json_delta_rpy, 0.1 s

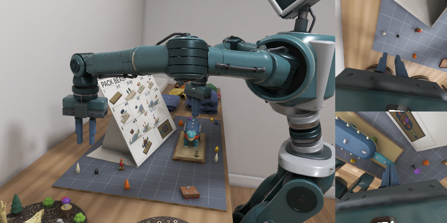R 375 -50 111, 1 0 -100, 92 -40 1, 1. L 490 474 134, 0 0 -100, -91 -42 0, 22. Base. Camera -64 1092 461, 43 -86 -28, -89 -46 7

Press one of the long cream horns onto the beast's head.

{"right": {"grip": 0.05}, "left": {"position": {"x": 13.7, "y": -5.9, "z": -2.7}, "rotation": {"roll": -0.1, "pitch": 0.1, "yaw": 2.5}}}
